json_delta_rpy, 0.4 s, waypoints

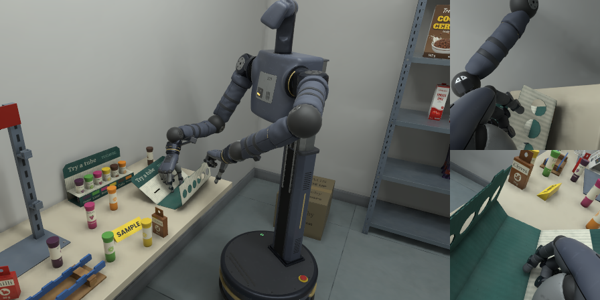R 509 -29 817, -17 22 -96, 78 63 0, 32, tips 18 14 125, 15 80 126, 7 43 75, -10 40 66, -21 39 59. L 380 58 899, 26 -31 -91, 12 95 -29, 57, tips 15 2 124, 15 -96 125, 6 -44 74, -9 -41 66, -21 -39 60. Base. Camera 888 1129 1502, -43 -82 -39, -89 45 4

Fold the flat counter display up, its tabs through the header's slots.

{"right": {"position": {"x": -1.0, "y": -1.5, "z": -5.1}, "rotation": {"roll": -0.1, "pitch": 0.1, "yaw": 0.1}, "grip": 0.37, "thumb": {"thumb_x": -7.4, "thumb_y": -3.0, "thumb_z": -1.2}, "index": {"index_x": 0.0, "index_y": 0.7, "index_z": -0.6}, "middle": {"middle_x": 0.0, "middle_y": 0.0, "middle_z": -0.8}, "ring": {"ring_x": 0.0, "ring_y": 0.1, "ring_z": -0.4}, "little": {"little_x": 0.3, "little_y": 0.1, "little_z": -0.3}}, "left": {"position": {"x": 17.3, "y": -26.1, "z": -3.5}, "rotation": {"roll": 0.3, "pitch": 1.4, "yaw": 4.1}, "grip": 0.60, "thumb": {"thumb_x": -0.3, "thumb_y": -1.0, "thumb_z": 0.0}, "index": {"index_x": 0.0, "index_y": -0.1, "index_z": 0.0}, "middle": {"middle_x": 0.0, "middle_y": -0.1, "middle_z": 0.3}, "ring": {"ring_x": 0.0, "ring_y": -0.1, "ring_z": 0.0}, "little": {"little_x": -0.6, "little_y": 0.0, "little_z": -0.3}}}
